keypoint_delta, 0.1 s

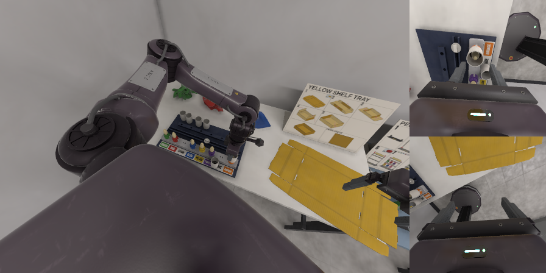R 447 401 49, 0 100 0, 72 0 -69, 110. L 127 596 291, 0 100 0, -39 0 -92, 55. Base. Head 44 57. Camera 1541, 0 84 54, 100 0 0

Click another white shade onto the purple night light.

R500500500 L464500495500501499500501499 B500500500 E499500
